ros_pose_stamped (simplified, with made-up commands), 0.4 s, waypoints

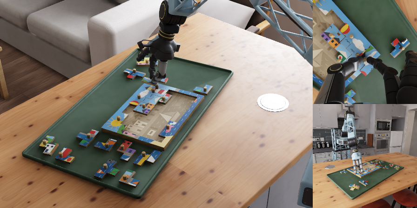R 843 -346 80, 24 12 -96, 67 -74 7, 9, tips 0 -18 176, 30 115 165, 0 15 178, -30 120 162. Base. Camera 73 1161 1160, 37 -73 -58, -90 -44 -3
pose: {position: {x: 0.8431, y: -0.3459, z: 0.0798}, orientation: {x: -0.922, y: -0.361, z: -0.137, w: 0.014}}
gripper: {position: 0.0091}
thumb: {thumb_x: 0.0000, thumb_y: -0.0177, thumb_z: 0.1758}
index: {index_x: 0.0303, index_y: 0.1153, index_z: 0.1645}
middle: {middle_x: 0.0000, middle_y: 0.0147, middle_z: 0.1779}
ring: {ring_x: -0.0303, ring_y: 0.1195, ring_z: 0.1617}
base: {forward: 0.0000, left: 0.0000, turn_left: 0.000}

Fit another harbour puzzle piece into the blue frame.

pose: {position: {x: 0.8352, y: -0.2608, z: 0.0798}, orientation: {x: -0.737, y: -0.662, z: -0.121, w: 0.065}}
gripper: {position: 0.0000}
thumb: {thumb_x: 0.0000, thumb_y: -0.0164, thumb_z: 0.1752}
index: {index_x: 0.0303, index_y: 0.1153, index_z: 0.1646}
middle: {middle_x: 0.0000, middle_y: 0.0126, middle_z: 0.1780}
ring: {ring_x: -0.0303, ring_y: 0.1209, ring_z: 0.1605}
base: {forward: 0.0010, left: 0.0000, turn_left: 0.000}
